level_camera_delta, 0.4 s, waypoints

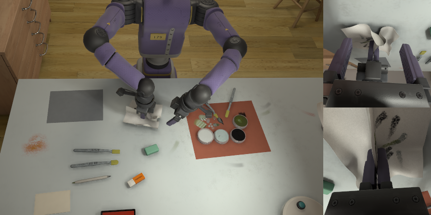R 15 940 582, 0 100 0, 26 0 97, 2. L 122 883 555, -41 91 11, -26 0 -97, 68. Camera 958, 8 83 55, 100 -9 0

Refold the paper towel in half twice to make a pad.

R503398504499497494501 L528447496499498499500
